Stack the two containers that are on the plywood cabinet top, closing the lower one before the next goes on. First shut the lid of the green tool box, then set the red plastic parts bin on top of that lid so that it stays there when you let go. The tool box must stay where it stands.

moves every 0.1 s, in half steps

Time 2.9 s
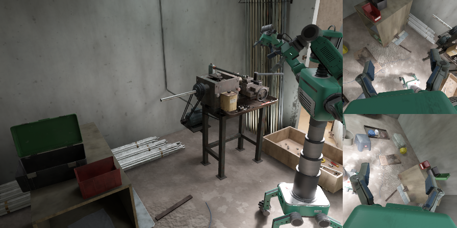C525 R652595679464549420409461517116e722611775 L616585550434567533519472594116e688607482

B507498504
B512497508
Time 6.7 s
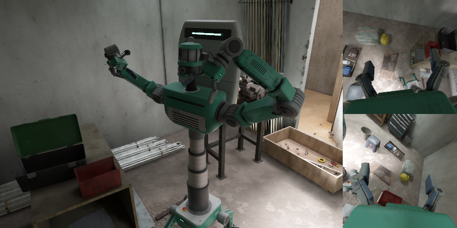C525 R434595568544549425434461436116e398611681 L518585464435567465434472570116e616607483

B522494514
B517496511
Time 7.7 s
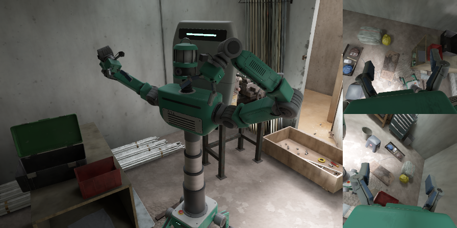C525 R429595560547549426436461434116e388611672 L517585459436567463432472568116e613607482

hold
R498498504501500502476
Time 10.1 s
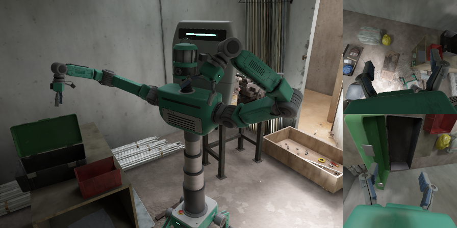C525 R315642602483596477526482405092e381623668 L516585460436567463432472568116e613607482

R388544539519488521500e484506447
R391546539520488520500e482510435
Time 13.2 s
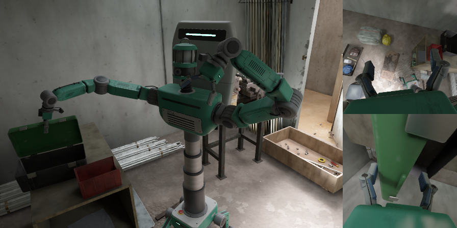C525 R293674590460591511538527411092e376628644 L516585460436567463432472568116e613607482

R538502422523500510500e504494421
R538514425527500512500e505502412
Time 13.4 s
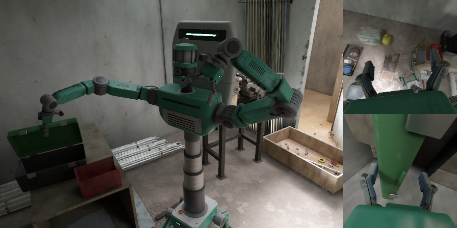C525 R296675581456588519536536414092e377626637 L517585460436567463432472568116e613607482

R534532433529500511500e508512410
R529546442529500511500e510524411
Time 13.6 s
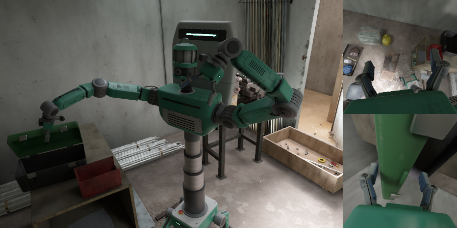C525 R299679574453584528534547419092e377627628 L517585460436567463432472568116e613607482

R527556446526500510500
R525560448521500511500
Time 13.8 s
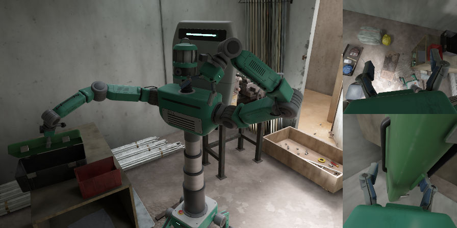C525 R302685568450579536533555423092e378630620 L517585459436567463432472568116e613607482

R524562453520500510500
R522564460519500508500
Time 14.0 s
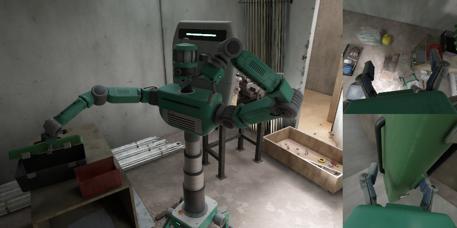C525 R304692563447574541530562428092e380634612 L517585459436567463432472568116e613607482

R517560469516498508500
R513556477515498506500
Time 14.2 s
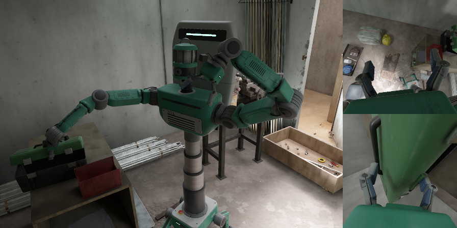C525 R305699559445570545529567432092e382638605 L517585459436567463432472568116e613607482

R511548484512500506500
R510540487508500504500
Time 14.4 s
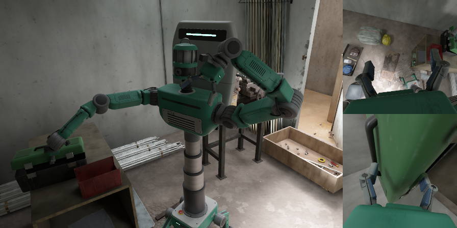C525 R306704557444567549527571435092e384643599 L517585459436567463432472568116e613607482

R511528484
R512518480499500498500
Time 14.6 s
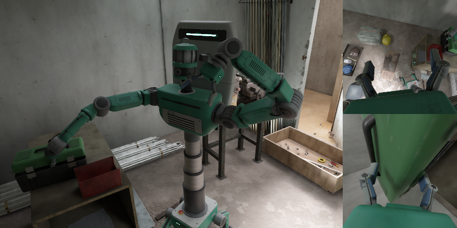C525 R307707555443566549527571435092e385646596 L517585459436567463432472568116e613607482

R516510475492500496500
R516504472485500494500
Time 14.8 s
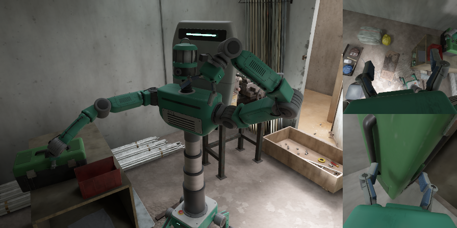C525 R309708552445569547528569433092e387648594 L517585459436567463432472568116e613607482

R516498472474500490500e496500508
R513494477466500486500e485488527
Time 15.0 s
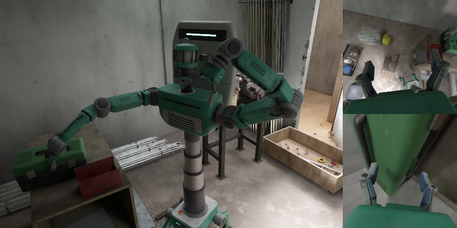C525 R310708549448575540531560426092e386647595 L517585459436567463432472568116e613607482

R509494485463500485500e479482539
R509498488463500485500e479488542
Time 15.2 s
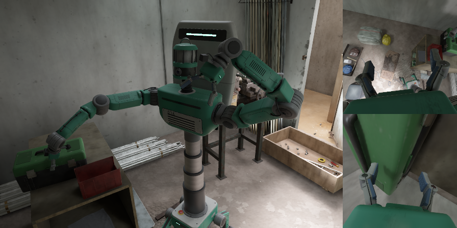C525 R311708547452582530534549419092e384645599 L517585459436567463432472568116e613607482

R507506492462500484500
R502510496466498486500
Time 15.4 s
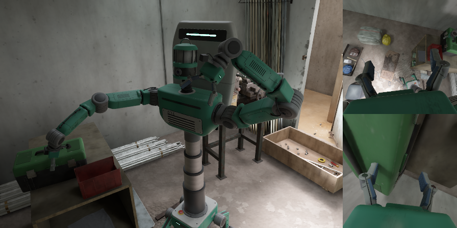C525 R312709546456588518536536414093e381644605 L517585459436567463432472568116e613607482

R500506500478498492500
R500508503491500495500
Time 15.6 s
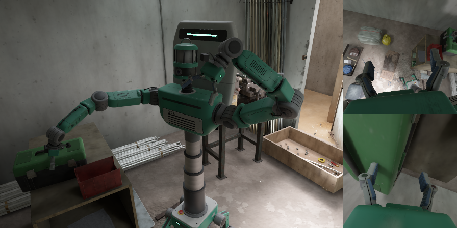C525 R312708545458590513537530412093e380643609 L518585460436567463432472568116e613607482

hold
hold
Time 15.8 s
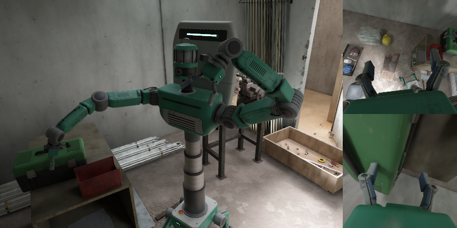C525 R312708545458590514537530412093e380643608 L517585459436567463432472568116e613607482

R504490499
R514470492
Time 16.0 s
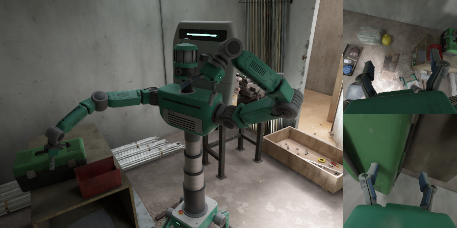C525 R312707545459590513537530412092e380642608 L517585459436567463432472568116e613607482

R546458482
R583460476500500500500e502466506
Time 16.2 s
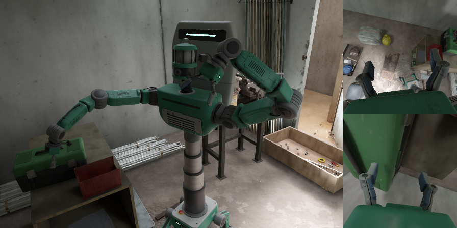C525 R318703542459590513537529412092e380639609 L516585459436567463432472568116e613607482

R608474472503500500500e506470501
R619488471e508474491
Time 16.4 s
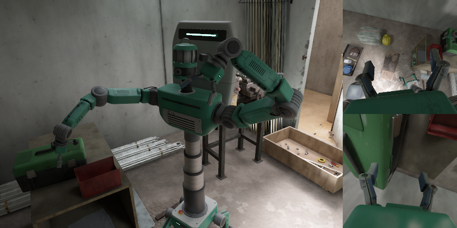C525 R329701539459590514537530412092e380635610 L517585460436567463432472568116e613607482

R622498468503500500500e512478480
R623500470504502499500e515486471
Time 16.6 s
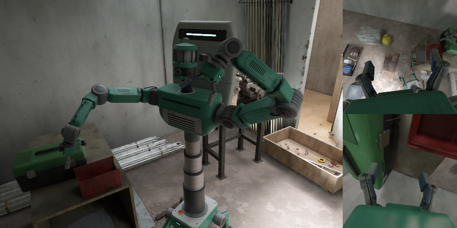C525 R342701536458590514537531412092e381632610 L517585459436567463432472568116e613607482

R623502470504502499500e519490462
R623504470e521492458
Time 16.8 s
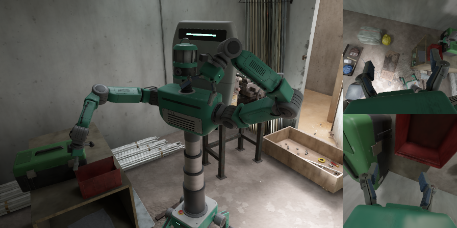C525 R355702532458590516536532413092e383630607 L517585459436567463432472568116e613607482

R623506470503500500500e524494453
R621506469503500500500e529494447
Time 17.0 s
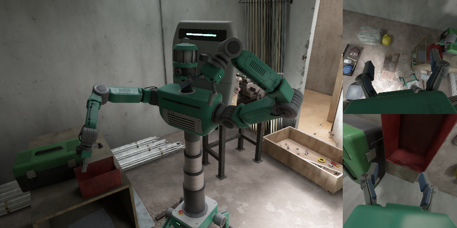C525 R368703529458589516536533413092e385629603 L517585459436567463432472568116e613607482

R613508473504500499500e533498444
R598506477e531502448
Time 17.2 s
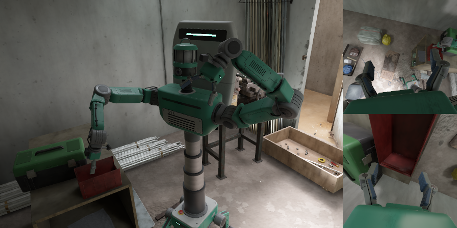C525 R379704526458589518536535413092e388628597 L517585459436567463432472568116e613607482

R572504485502502499500e523504462
R545502493e516504472
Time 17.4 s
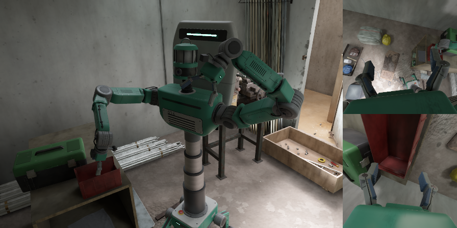C525 R386704524458589518535535413092e391628594 L517585459436567463432472568116e613607482

R520500500500500500500e508508484
Re504504492
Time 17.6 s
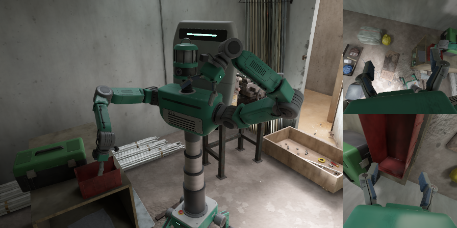C525 R388704524457589519535535413092e392628592 L517585459436567463432472568116e613607482

R498498504
hold
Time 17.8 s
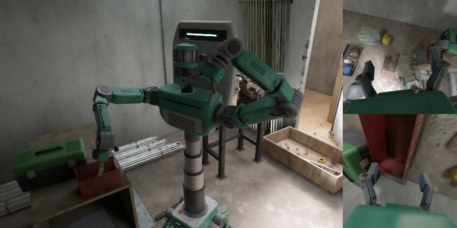C525 R387705524458589518536535413092e392628592 L517585459436567463432472568116e613606482

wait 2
R498498504
R496498505
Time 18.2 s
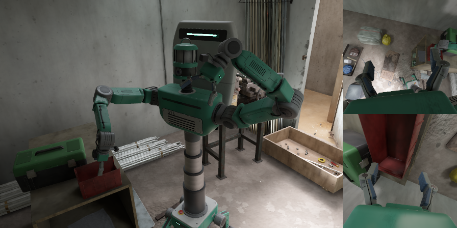C525 R387705524458589518536535413092e392628592 L517585459436567463432472568116e613607482

R496498505
hold
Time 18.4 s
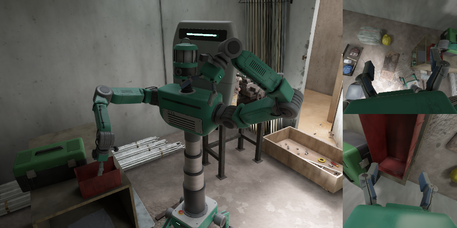C525 R387705524458589518536535413092e392628593 L517585459436567463432472568116e613607482

hold
R498518504500500500466
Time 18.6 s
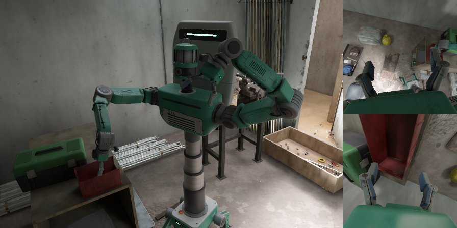C525 R387705524458589518536535413092e392628593 L517585459436567463432472568116e613607482

R498540507502502499500
R498560507e499538486
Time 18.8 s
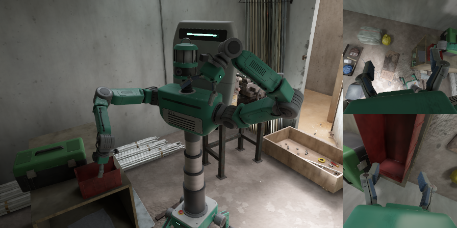C525 R387710524458589519535536413079e391630592 L517585459436567463432472568116e613607482

R498566504e499542486
R500566503e501544484
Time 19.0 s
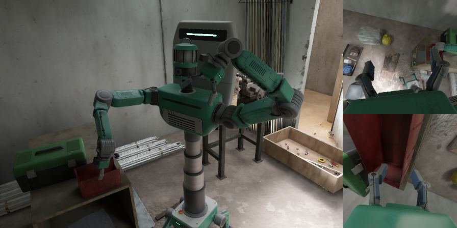C525 R386718524458589520535536413058e391634590 L517585459436567463432472568116e613607482

R500560503e502540486
R501548504
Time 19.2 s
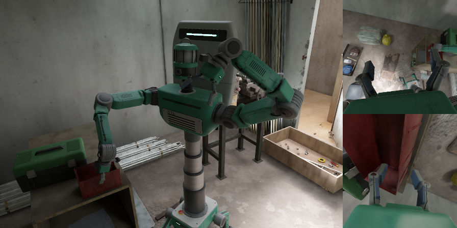C525 R386724524458589520535536413058e391638589 L517585459436567463432472568116e613607482

R501534504
R500516503
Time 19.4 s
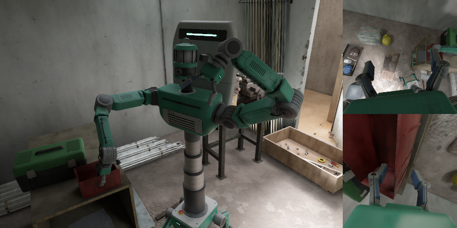C525 R386728524458589520535536413058e391641588 L517585459436567463432472568116e613607482

hold
R500498503
hold
R501498504500500500460
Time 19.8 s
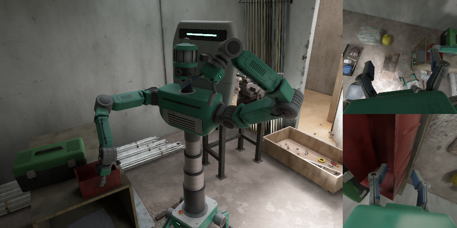C525 R386728524458589519535536413058e391641588 L517585459436567463432472568116e613607482

R501496504500500500460
R500496503500500500460
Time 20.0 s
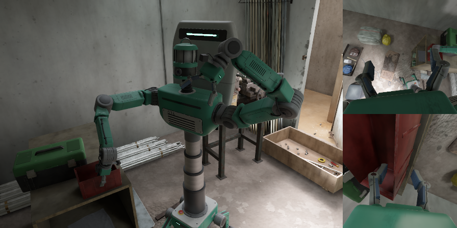C525 R386728524458589520535536413056e391641588 L517585459436567463432472568116e613607482

hold
R500498503500500500460
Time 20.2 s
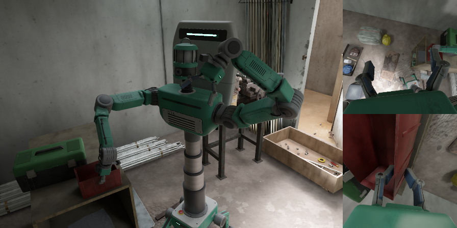C525 R386728524458589520535536413018e391641588 L517585459436567463432472568116e613607482

R502498503500500500475
hold
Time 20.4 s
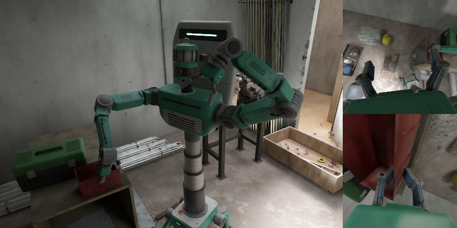C525 R387728524458589520535536413012e392641588 L517585459436567463432472568116e613607482

hold
hold
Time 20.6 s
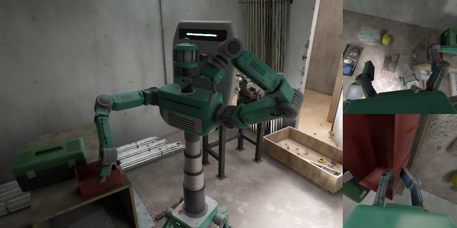C525 R387728524458589520535536413004e392641588 L517585459436567463432472568116e613607482

hold
R500492503
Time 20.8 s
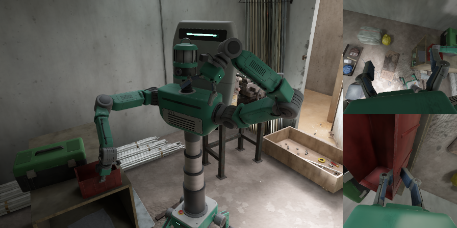C525 R387728524459589519535535413004e391641588 L517585459436567463432472568116e613607482

R498474501500500500500
R498450501
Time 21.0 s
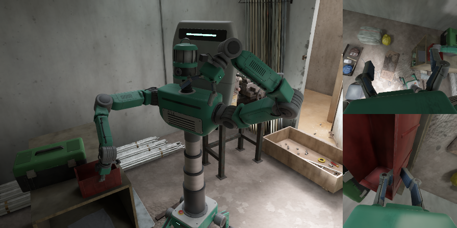C525 R386725524459589519535535413004e391640589 L517585459436567463432472568116e613607482

R502420499e503462508
R505396496e506454508
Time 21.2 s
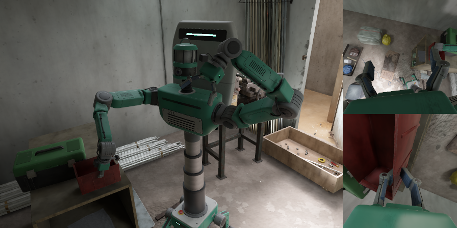C525 R387717524459589519535535413004e391636590 L517585459436567463432472568116e613607482

R507382492e511450504
R507378489e515448503
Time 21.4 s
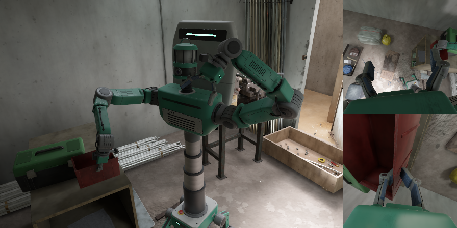C525 R387705523459589519535535413004e392630591 L517585459436567463432472568116e613607482

R506378488e518450501
R504380489e522452498
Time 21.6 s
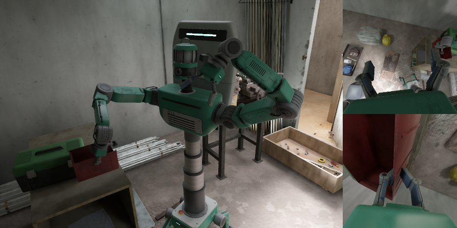C525 R388692521459589519535535413004e393625592 L517585459436567463432472568116e613607482

R505380491e525452496
R505380491e528452496
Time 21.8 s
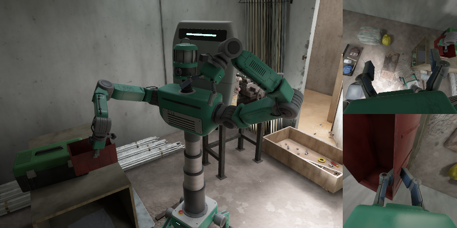C525 R389680520459589519535535413004e395619593 L517585459436567463432472568116e613607482

R504378495500498503500e528454496
R498386504500492503500e527446509
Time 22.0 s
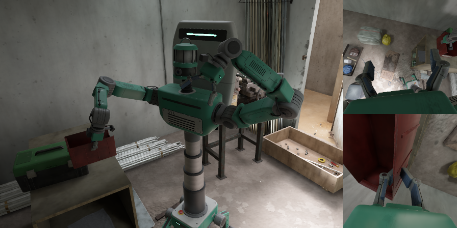C525 R389668519459589518536535413004e398614593 L517585459436567463432472568116e613607482

R482420539501474502500e502442552
R465458578501456502500e467458597
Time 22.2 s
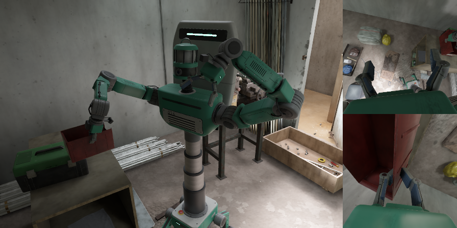C525 R387661523456589513546535418004e399607598 L517585459436567463432472568116e613607482

R451494604500448500500e441488627
R446512610500448500500e439512633
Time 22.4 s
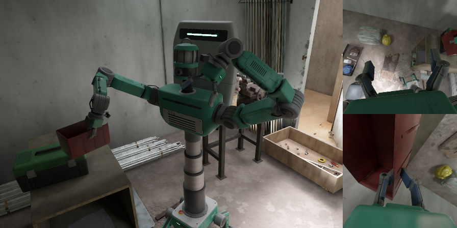C525 R382661534455589504562534429004e392605613 L517585459436567463432472568116e613607482

R448520609503448500500e445526634
R451518606503448500500e454536637
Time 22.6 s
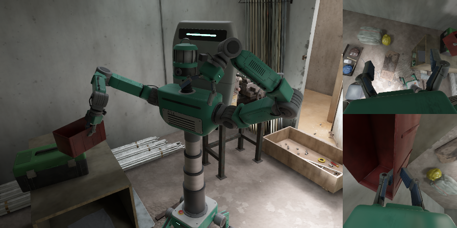C525 R376664545455589495575534443004e386608628 L516585460436567463432472568116e613606482

R454516604501448502500e465546641
R456518603501446502500e475560644
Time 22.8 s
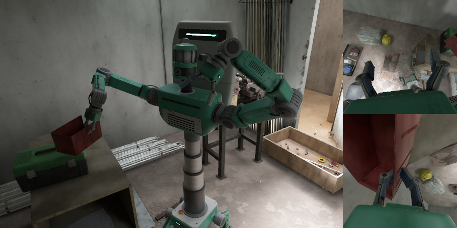C525 R371666556457589485584534459004e382613644 L516585460436567463432472568116e613607482

R454518604501446502500e486572645
R453518605501446502500e499584642
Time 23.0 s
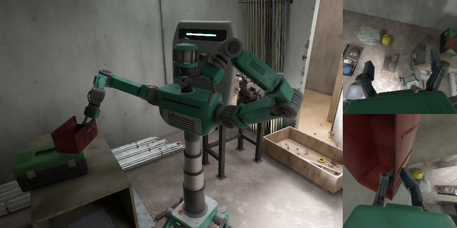C525 R366669567461589477591534477004e380621660 L517585460436567463432472568116e613607482

R454518607502446503500
R455518606502448503500
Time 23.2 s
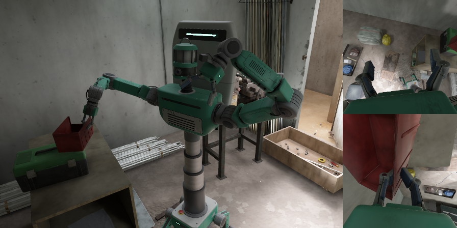C525 R361671578466589470594534496004e381631675 L517585460436567463432472568116e613607482

R458516596501452502500
R462514588500456503500
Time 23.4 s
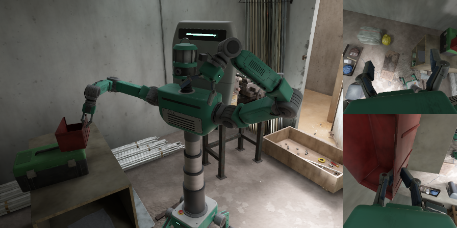C525 R357674588473589464593534512004e385641687 L516585460436567463432472568116e613607482

R473510566501466504500
R483504544501476504500
